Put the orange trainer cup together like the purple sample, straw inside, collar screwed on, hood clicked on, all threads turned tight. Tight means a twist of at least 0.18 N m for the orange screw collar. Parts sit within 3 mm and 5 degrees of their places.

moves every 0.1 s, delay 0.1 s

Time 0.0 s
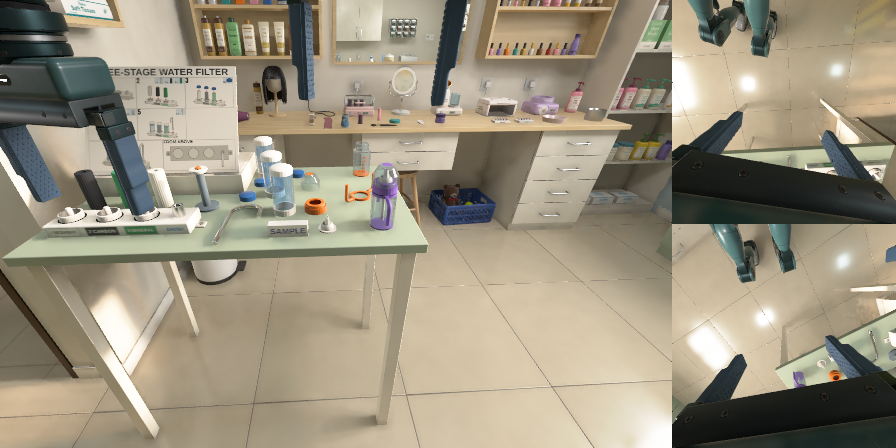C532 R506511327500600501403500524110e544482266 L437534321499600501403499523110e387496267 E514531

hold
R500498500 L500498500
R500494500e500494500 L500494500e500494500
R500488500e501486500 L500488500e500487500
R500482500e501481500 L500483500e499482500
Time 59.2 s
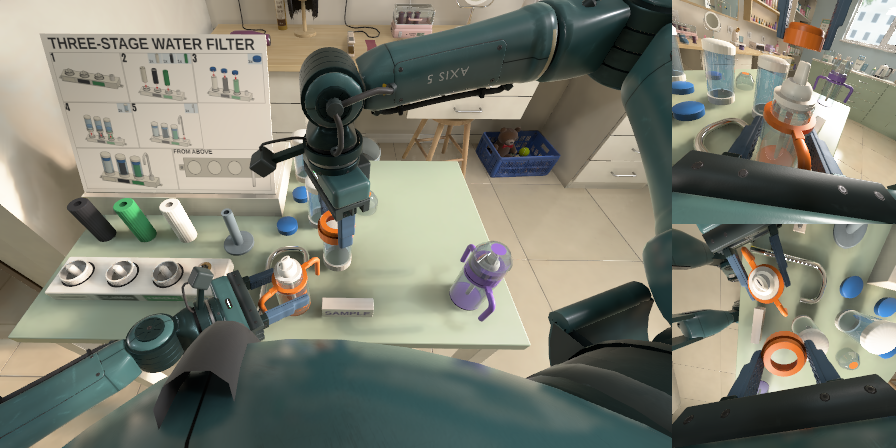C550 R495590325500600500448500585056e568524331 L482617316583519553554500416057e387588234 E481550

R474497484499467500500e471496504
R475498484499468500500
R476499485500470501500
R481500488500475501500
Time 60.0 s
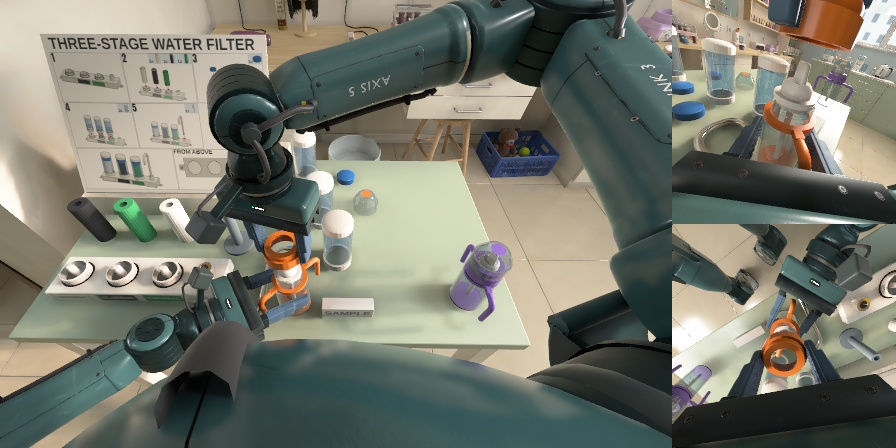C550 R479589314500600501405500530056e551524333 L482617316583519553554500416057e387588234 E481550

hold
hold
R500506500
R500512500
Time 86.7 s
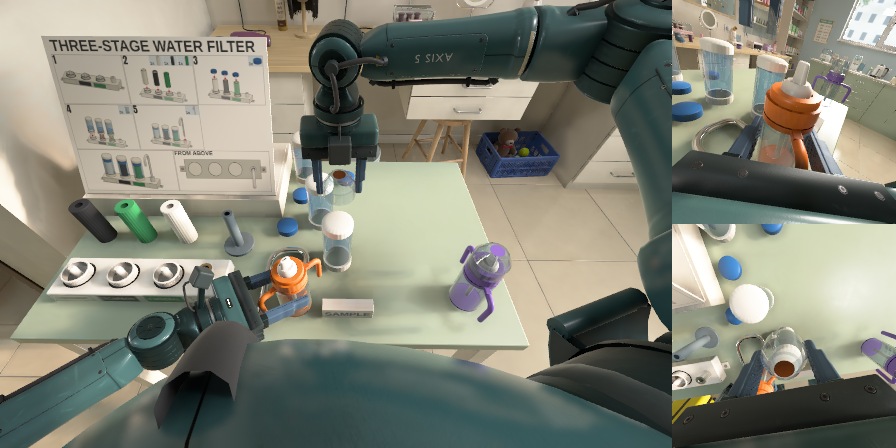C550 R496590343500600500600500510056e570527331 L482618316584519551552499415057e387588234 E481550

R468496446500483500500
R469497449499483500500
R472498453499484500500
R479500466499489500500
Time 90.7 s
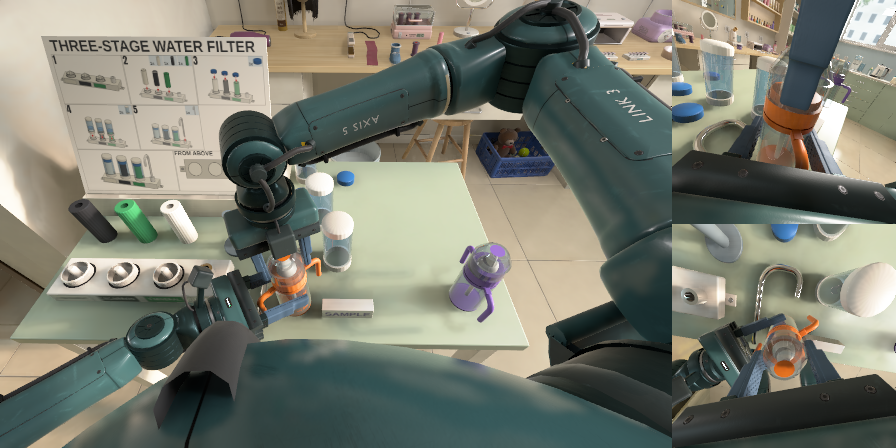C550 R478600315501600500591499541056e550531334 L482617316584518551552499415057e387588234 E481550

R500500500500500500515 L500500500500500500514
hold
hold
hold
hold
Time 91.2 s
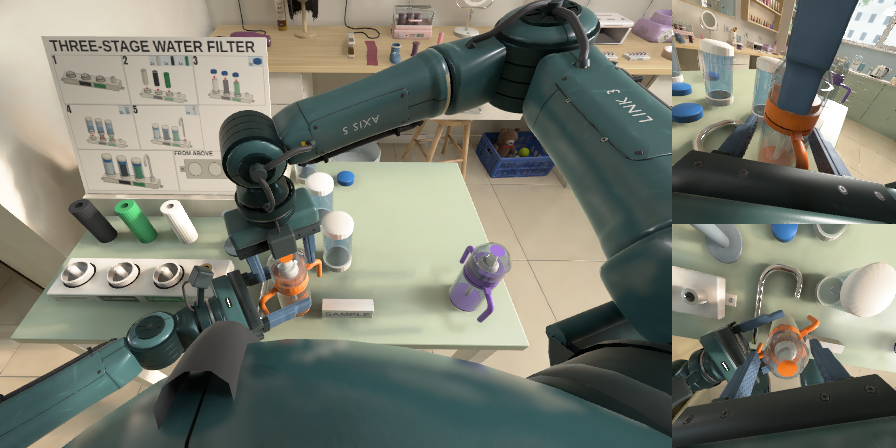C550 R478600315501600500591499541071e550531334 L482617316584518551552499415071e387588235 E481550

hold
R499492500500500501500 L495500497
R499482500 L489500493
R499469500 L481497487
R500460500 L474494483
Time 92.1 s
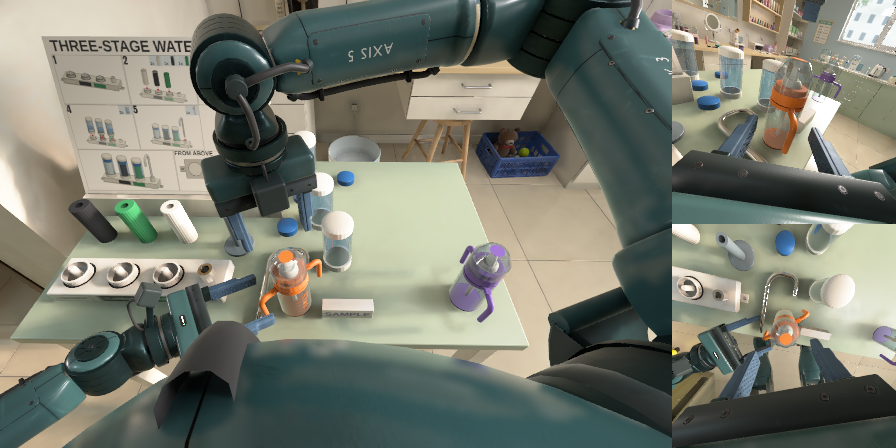C550 R478576315500600500591500541071e552519332 L465613306584519551552499415071e379579217 E481550

R500491500 L484481490e492485484
L491487494
L496494498
hold
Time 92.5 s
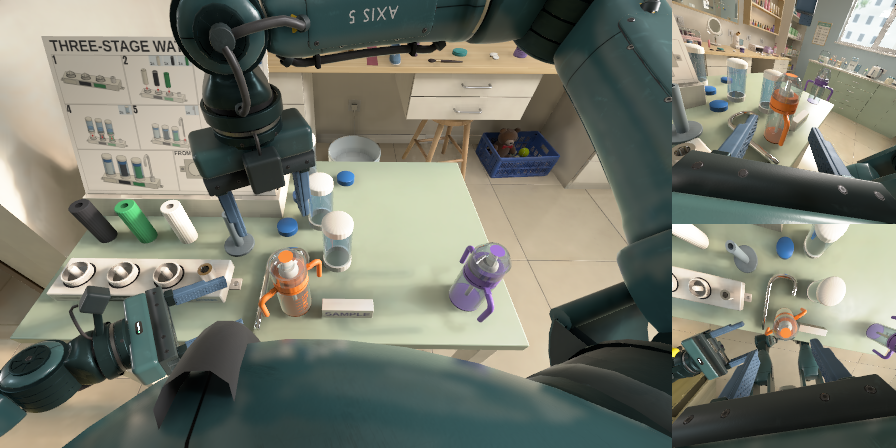C550 R478572315500600500591500541071e552518331 L459605302584519551552499415071e376574212 E481550

L500500500
hold
hold
hold
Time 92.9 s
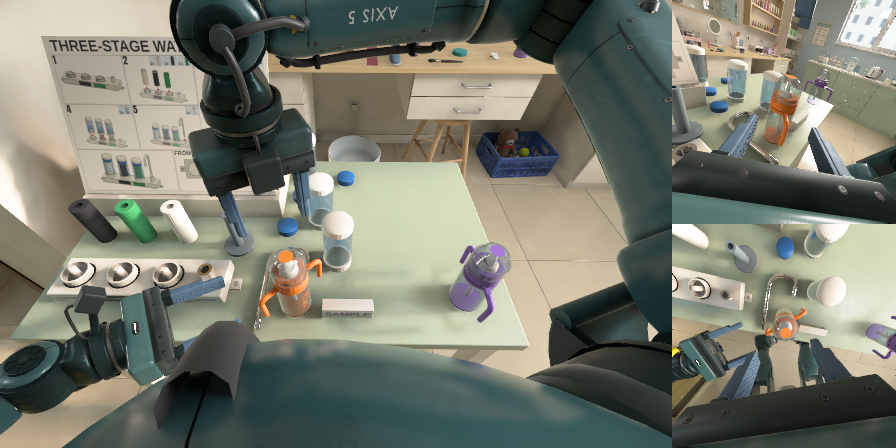C550 R478572315500600500591500541071e552518331 L459605302584519551552499415071e376574212 E481550

hold
hold
hold
hold
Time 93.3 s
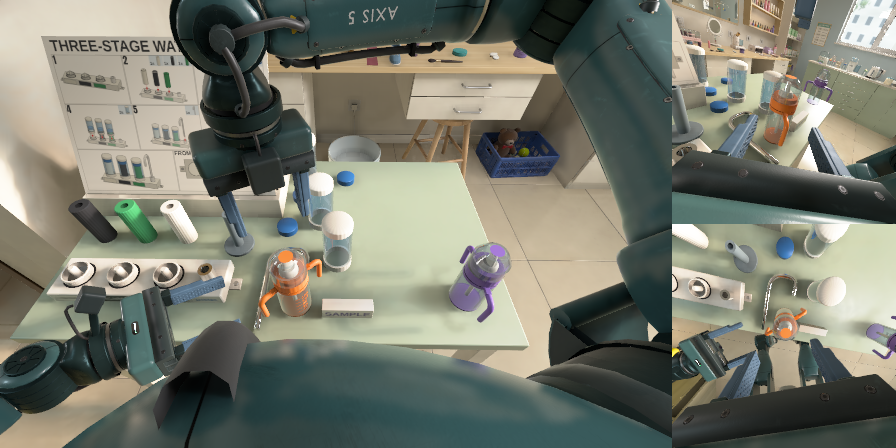C550 R478572315500600500591500541071e552518331 L459605302584519551552499415071e376574212 E481550

done
